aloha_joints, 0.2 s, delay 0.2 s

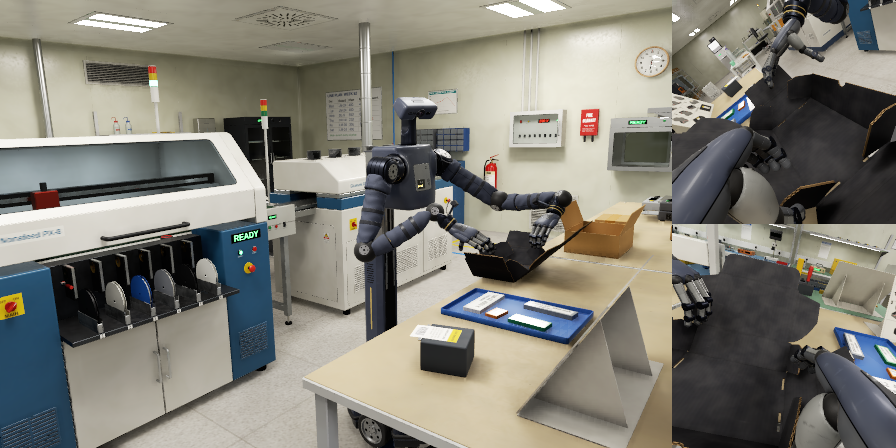R joints -4 22 -27 138 1 -73 55, 421 -90 950, 21 41 -89, 97 -17 15, 96, tips 14 -28 114, 21 121 114, 4 122 115, -13 123 111, -28 117 93. L joints 50 24 -34 63 88 -95 -75, 566 146 946, -10 -15 -98, 15 98 -16, 45, tips 15 -15 124, 21 -72 125, 4 -79 125, -12 -83 122, -27 -82 109. Torso joints 762. Base. Camera 1244 -1836 1428, -65 73 -19, 75 66 -3
[0.879, 0.420, -0.601, 1.107, 1.536, -1.654, -1.305, 0.47, 0.015, -0.015, 0.124, 0.021, -0.072, 0.125, 0.004, -0.079, 0.125, -0.012, -0.083, 0.122, -0.027, -0.082, 0.109, -0.070, 0.388, -0.469, 2.403, 0.017, -1.280, 0.963, 1.00, 0.014, -0.028, 0.114, 0.021, 0.121, 0.114, 0.004, 0.122, 0.115, -0.013, 0.123, 0.111, -0.028, 0.117, 0.093, 0.762, 0.000, 0.000, 0.000]

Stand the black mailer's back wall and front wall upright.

[0.875, 0.423, -0.600, 1.089, 1.535, -1.653, -1.329, 0.34, 0.015, -0.022, 0.124, 0.021, -0.066, 0.125, 0.004, -0.071, 0.125, -0.012, -0.075, 0.122, -0.028, -0.074, 0.109, -0.070, 0.388, -0.469, 2.403, 0.017, -1.281, 0.963, 1.00, 0.015, -0.028, 0.114, 0.021, 0.122, 0.114, 0.004, 0.122, 0.115, -0.013, 0.123, 0.112, -0.028, 0.119, 0.090, 0.762, 0.000, 0.000, 0.000]
